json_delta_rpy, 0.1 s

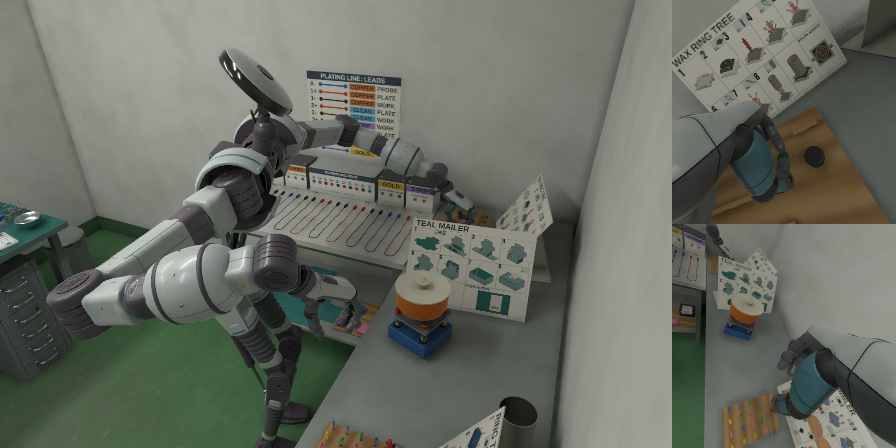R 347 -580 404, 0 0 -100, 86 50 0, 44, tips 21 26 153, 34 90 155, 9 91 155. L 771 484 47, 0 0 -100, -97 26 0, 5, tips 24 -39 134, 27 -73 136, 9 -54 86. Base. Camera 460 -1360 1127, -11 86 -51, 99 11 -3

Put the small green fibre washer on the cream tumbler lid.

{"right": {"grip": 0.38}, "left": {"position": {"x": -0.2, "y": 0.3, "z": 22.6}, "grip": 0.00}}
